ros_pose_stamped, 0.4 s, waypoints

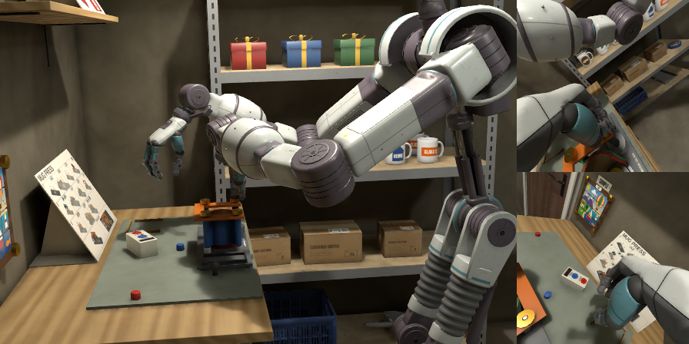R 799 -238 220, 0 0 -100, 90 43 0, 34, tips 21 31 153, 34 85 155, 9 85 155. L 586 -163 150, 0 -4 -100, 9 100 -4, 0, tips 35 -61 146, 33 -72 154, 9 -79 154. Base. Camera 655 1652 623, -7 -97 -22, -100 8 -3
right_pose: {position: {x: 0.7991, y: -0.2382, z: 0.2195}, orientation: {x: 0.532, y: 0.847, z: -0.001, w: 0.002}}
right_gripper: {position: 0.0337}
right_thumb: {thumb_x: 0.0210, thumb_y: 0.0310, thumb_z: 0.1533}
right_index: {index_x: 0.0335, index_y: 0.0851, index_z: 0.1548}
right_middle: {middle_x: 0.0089, middle_y: 0.0851, middle_z: 0.1546}
left_pose: {position: {x: 0.5863, y: -0.1633, z: 0.1503}, orientation: {x: 0.044, y: 0.999, z: -0.019, w: 0.001}}
left_gripper: {position: 0.0000}
left_thumb: {thumb_x: 0.0353, thumb_y: -0.0609, thumb_z: 0.1459}
left_index: {index_x: 0.0333, index_y: -0.0724, index_z: 0.1539}
left_middle: {middle_x: 0.0090, middle_y: -0.0792, middle_z: 0.1544}
base: {forward: 0.0000, left: 0.0000, turn_left: 0.000}

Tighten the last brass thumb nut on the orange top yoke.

right_pose: {position: {x: 0.8000, y: -0.2377, z: 0.2189}, orientation: {x: 0.532, y: 0.847, z: -0.001, w: 0.001}}
right_gripper: {position: 0.0338}
right_thumb: {thumb_x: 0.0212, thumb_y: 0.0311, thumb_z: 0.1533}
right_middle: {middle_x: 0.0086, middle_y: 0.0852, middle_z: 0.1551}
left_pose: {position: {x: 0.5912, y: -0.1617, z: 0.1525}, orientation: {x: 0.041, y: 0.999, z: -0.019, w: 0.003}}
left_gripper: {position: 0.0337}
left_thumb: {thumb_x: 0.0213, thumb_y: -0.0300, thumb_z: 0.1530}
left_index: {index_x: 0.0334, index_y: -0.0853, index_z: 0.1547}
left_middle: {middle_x: 0.0086, middle_y: -0.0860, middle_z: 0.1540}
base: {forward: -0.0001, left: 0.0001, turn_left: 0.000}
